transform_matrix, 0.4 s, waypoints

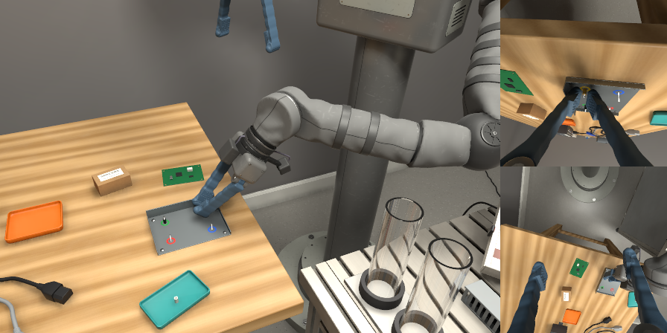R 396 -125 283, 0 0 -100, 0 100 0, 124. L 617 -47 20, 50 -39 -77, 59 81 -3, 10. Camera 1004 431 561, -60 -54 -59, -67 75 0
right matrix: -1.000 0.002 -0.001 0.396 0.002 1.000 0.001 -0.125 0.001 0.001 -1.000 0.283; gripper: 0.124
left matrix: -0.632 0.588 0.505 0.617 0.438 0.808 -0.394 -0.047 -0.640 -0.028 -0.768 0.020; gripper: 0.010

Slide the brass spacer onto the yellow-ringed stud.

right matrix: -1.000 0.002 -0.001 0.397 0.002 1.000 0.001 -0.125 0.001 0.001 -1.000 0.283
left matrix: -0.631 0.589 0.505 0.615 0.438 0.808 -0.394 -0.046 -0.640 -0.028 -0.768 0.054
